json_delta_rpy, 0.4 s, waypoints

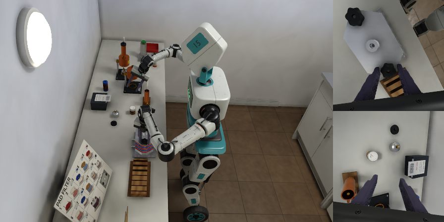R 508 -302 203, 40 -5 -92, 90 -17 40, 60. L 411 139 129, 0 0 -100, -92 39 0, 48. Base. Camera 416 1392 1553, -7 -73 -68, -100 3 7

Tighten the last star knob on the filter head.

{"right": {"position": {"x": 0.0, "y": 0.1, "z": -0.1}}, "left": {"position": {"x": 0.2, "y": 0.2, "z": 0.4}, "rotation": {"roll": -0.1, "pitch": -0.1, "yaw": 49.6}}}
